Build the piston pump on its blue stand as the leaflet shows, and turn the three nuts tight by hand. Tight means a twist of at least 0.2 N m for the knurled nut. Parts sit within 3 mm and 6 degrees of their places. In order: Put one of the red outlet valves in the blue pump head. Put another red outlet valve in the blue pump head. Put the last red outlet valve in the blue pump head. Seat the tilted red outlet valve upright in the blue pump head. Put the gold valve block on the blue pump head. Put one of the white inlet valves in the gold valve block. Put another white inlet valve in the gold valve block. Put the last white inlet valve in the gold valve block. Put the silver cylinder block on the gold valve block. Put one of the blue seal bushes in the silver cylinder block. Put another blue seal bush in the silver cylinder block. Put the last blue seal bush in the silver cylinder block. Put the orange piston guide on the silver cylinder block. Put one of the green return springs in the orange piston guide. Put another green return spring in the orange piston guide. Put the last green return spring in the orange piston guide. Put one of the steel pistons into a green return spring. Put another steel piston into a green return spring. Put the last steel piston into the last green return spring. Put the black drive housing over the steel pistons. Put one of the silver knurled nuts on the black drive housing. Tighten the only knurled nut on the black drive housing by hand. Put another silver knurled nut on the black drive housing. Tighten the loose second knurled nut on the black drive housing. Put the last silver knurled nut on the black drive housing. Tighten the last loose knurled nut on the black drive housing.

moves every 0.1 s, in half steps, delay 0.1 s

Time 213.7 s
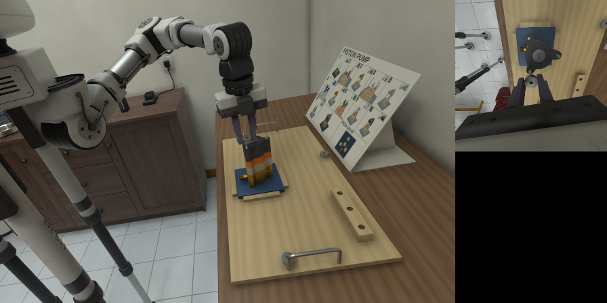C532 R505582389500600500597500525025e447521460

R494508517
R494512513
R499514506
R500516500
R500514500
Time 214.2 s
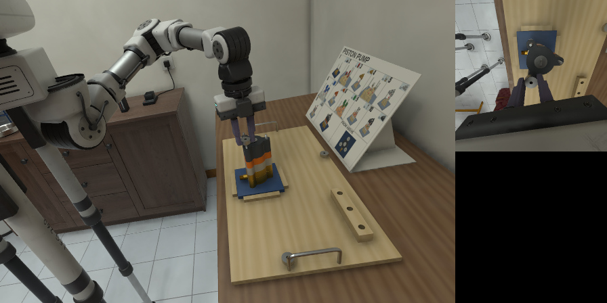C532 R504585392500600500597500525025e445522461

R500508500
hold
hold
R500500500500530500500
R500500500500562498500
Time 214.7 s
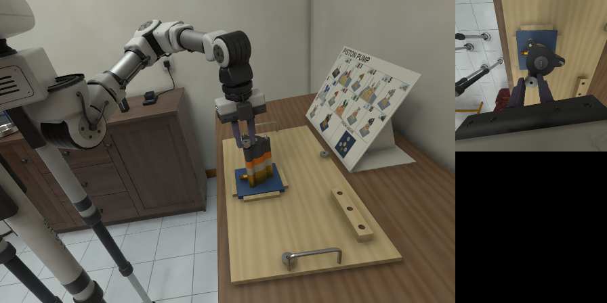C532 R504587392500600500597500523025e445523461

R500500498500590498500
R500500498500608500500
R500500500500618500500e511542507
R498500500500620500500
R498500500500620500500
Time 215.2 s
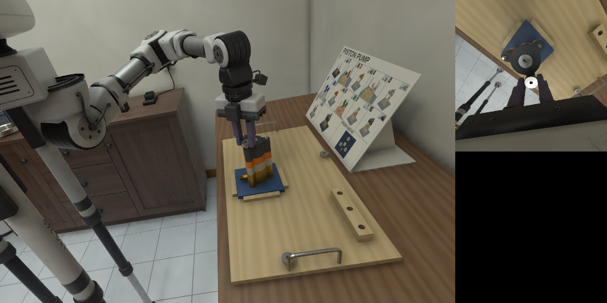C532 R504587392501600500579500439025e447530463

R498500500500620500500
R498500500500620500500
R498500500500622500500e508536503
R498500500500622500500
R498500500502620500500
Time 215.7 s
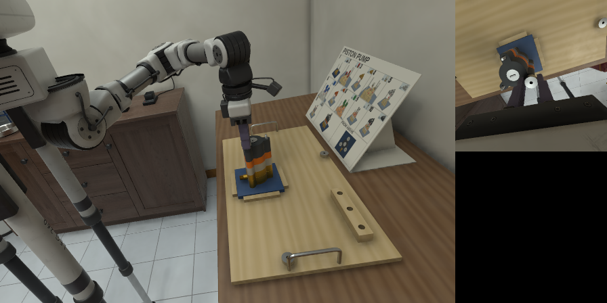C532 R504587391501600500482500402025e449539464

R498500502502620500500e500498500
R498500502502620500500
R498500502502620500500
R498500502502620500500e502506498
R498500502502620502500e496482499
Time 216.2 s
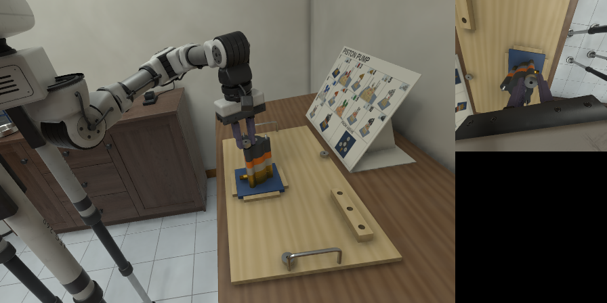C532 R504587391501600500405501469025e450543464

R500500502502620500500
R500500502502620500500
R500500502500620500500e498496500
R500500502500620500500e496488499
R500500502502620500500
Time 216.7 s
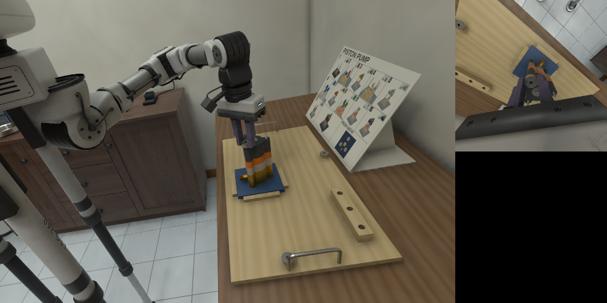C532 R504587391501600500428501569024e450542464

R498500500502622500500e502504500
R498500500502620500500e498488500
R498500500502620500500
R498500502502616500511
R498500502502598500500
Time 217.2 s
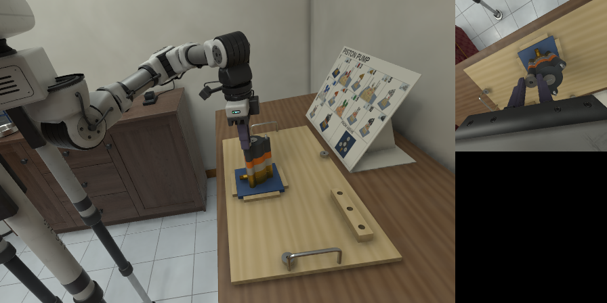C532 R504587391501600500527500596023e450542464

R498500502502572500500
R500500502502538500500
R500500500
R500502498500502500500
hold
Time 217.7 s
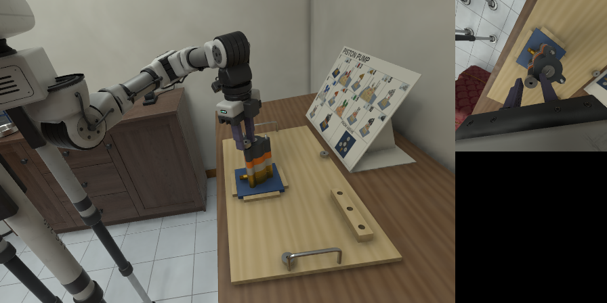C532 R504587392501600500565499576034e451546464

R500500500
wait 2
R502498500500470500500
R502498500500438500500
R500498500500410500500
R500498500500392500500
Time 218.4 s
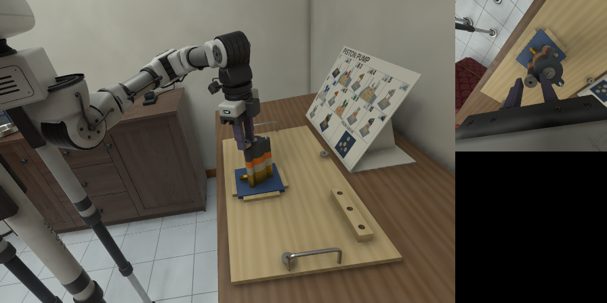C532 R504587392501600500548500588034e451544464

R500500500500382500500
R500500500500378500500
R500500500498378500500
R500500500498380500500
R500500500500380500500
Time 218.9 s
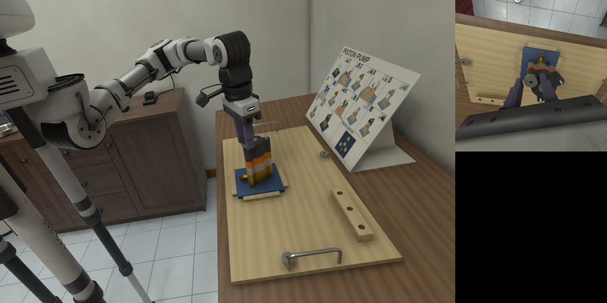C532 R504587392501600500449500586034e449536464

R500500500500380500500
R500500500500380500500
R500500500498380500500
R500500500498378500500
R500498500500378500500e498492498
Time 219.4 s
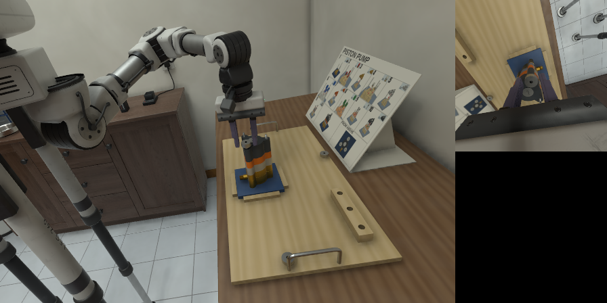C532 R504587391500600500400500496034e447527462

R500498500500380500500
R500500500500380500500e500500500
R500500500500380498500e498500502
R500500500500380498500e500500500
R500500500500380500500e500502502
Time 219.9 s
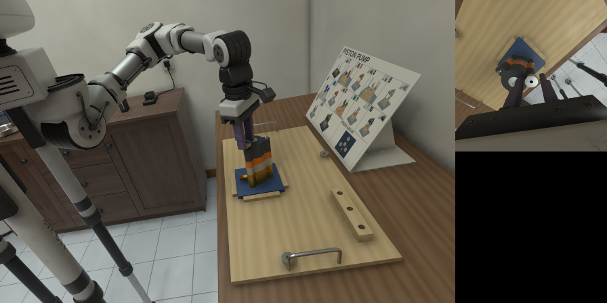C532 R504586391501600500457500410034e446525462

R500500500500378500500e498494500
R500500500500378500500e502506500
R500500500500380500500e498496500
R500500500500380500500e502506502
R500500500500380500500e500502502
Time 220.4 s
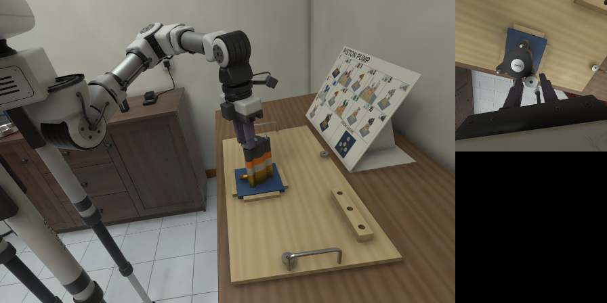C532 R504587391500600500560500420034e446525462

R500500500500380500500
R500500500500382500466e495480495
R500500500500402500500
R500502500500430500500e496488498
R500500500500462500500
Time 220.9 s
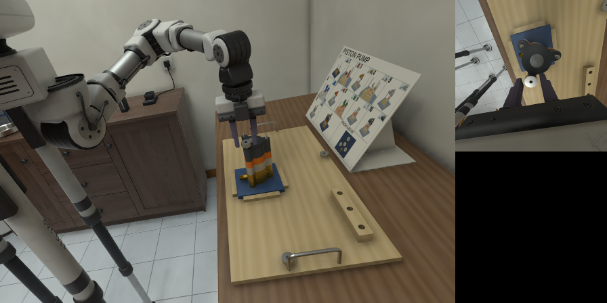C532 R504586391500600500600500510034e445522461

hold
hold
hold
hold
hold
R500500500500528500500
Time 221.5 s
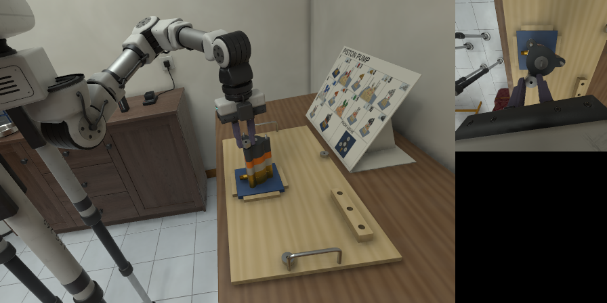C532 R504587391500600500597500526023e445520461

R500500500500560498500
R500500500500592498500
R500500500500610500500
R500500500500618500500e511546511
R500500500500620500500
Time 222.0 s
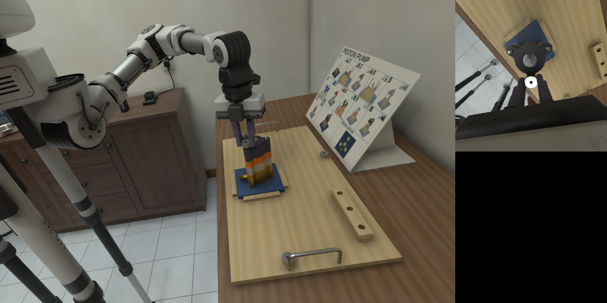C532 R504587391501600500591500458023e446526462

R500500500500620500500
R500500500500620500500
R500500500500620500500
R498500500500622500500
R498500500502622500500e507538505
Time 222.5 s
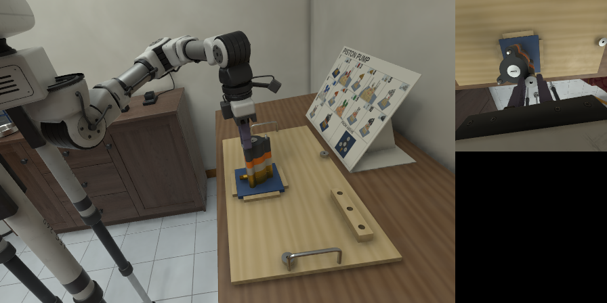C532 R504587391501600500506500400023e449536464

R500500500502620500500
R500500502500620500500
R500500502500620500500e498496500
R500500502502620500500
R500500502502620500500
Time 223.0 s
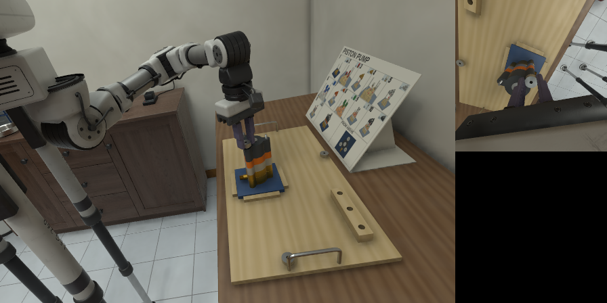C532 R504587391501600500414500448023e450542464

R500500502502620500500e500498500
R500500502502620500500e494484503
R500500502502622498500
R500500502502622498500
R500500502502620500500e498496502
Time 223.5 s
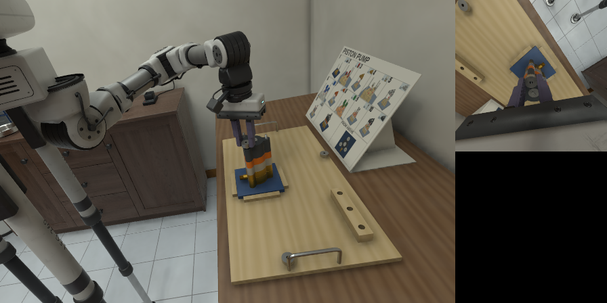C532 R504587391501600500414501552023e450542464

R500500502502620500500e496482499
R500500502502620500500
R500500502502620500500e502506500
R500500502502620500500e498490500
R500500502502616500511
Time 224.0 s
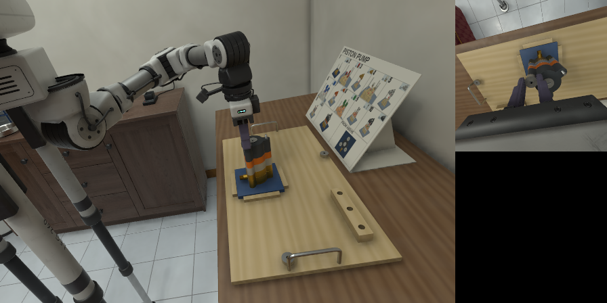C532 R504587391501600500505500600023e450543464

R500500502502596500500
R500500502502572500500
R500502500500540500500
hold
hold
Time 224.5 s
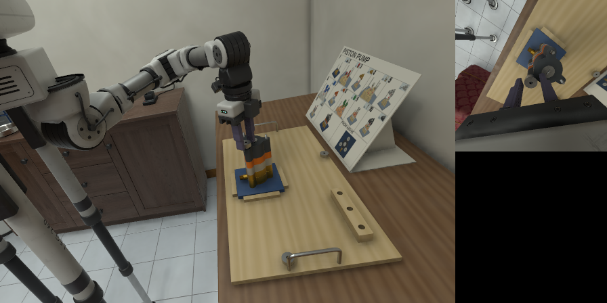C532 R504587392501600500565500576034e451545464

hold
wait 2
R498498498502472500500
R498498498502440500500
R500498498500410500500
R500500500500390498500
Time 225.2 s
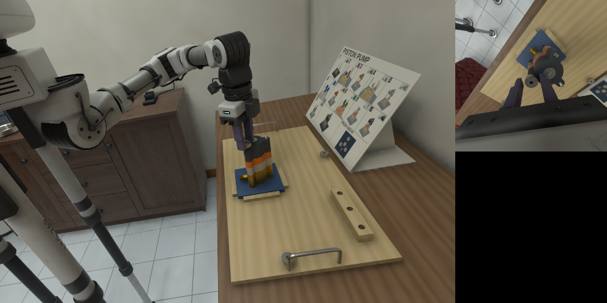C532 R504587391500600501548499588034e451543464

R500500500500380498500
R500500500498380500500
R500500500498380500500
R500500500498380500500
R500500500500378500500
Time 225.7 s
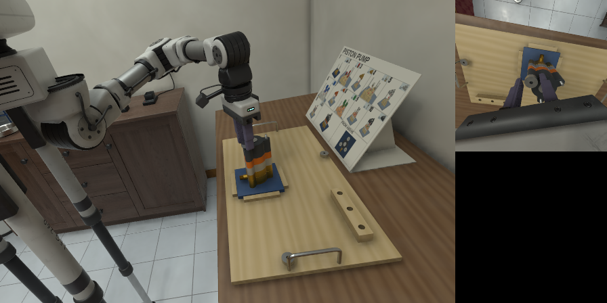C532 R504587391501600501449500586034e449535464

R500500500500378500500
R500500500500380498500
R500500500498380498500
R500498500498380498500e494486497
R500498500498380500500
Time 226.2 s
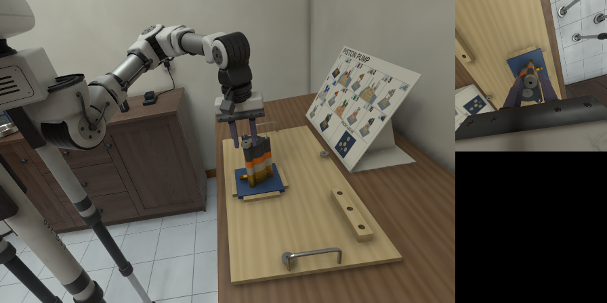C532 R504587391501600501400501495034e446525462

R500500500500380500500e502506502
R500500502500378500500e502504500
R500500500500380500500e500494498
R500500500500380498500e500500500
R500500498500380498500
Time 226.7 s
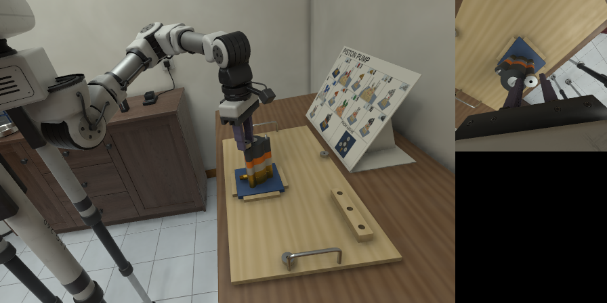C532 R504587391500600501458501409034e446524462

R500502500498378500500e500506502
R500500502498378500500e500502500
R500500500500380500500e502506502
R500500500500380500500e502502500
R500500500500380498500e500500500
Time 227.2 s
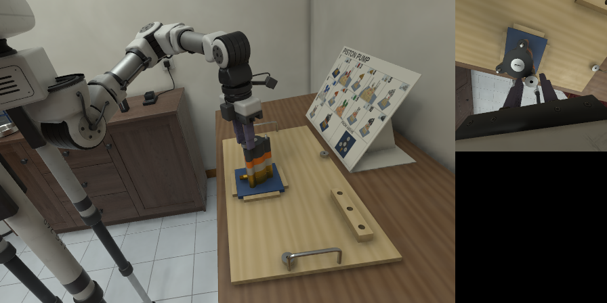C532 R504587391500600500561500420034e446524462

R500500500500380498500e500504502
R500500500500384500466
R500500500500404500500e497484496
R500500500500428500500
R500500500500460500500
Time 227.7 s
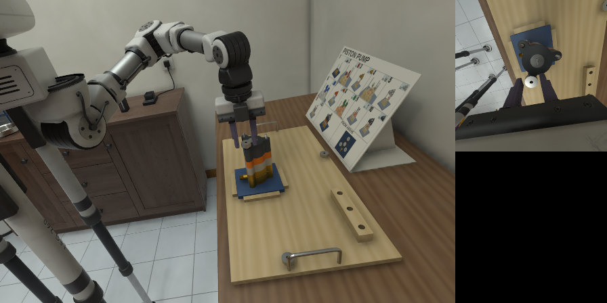C532 R504587391501600501600499510034e446523461

hold
hold
hold
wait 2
R498500502500530500500
R498500502498562500500
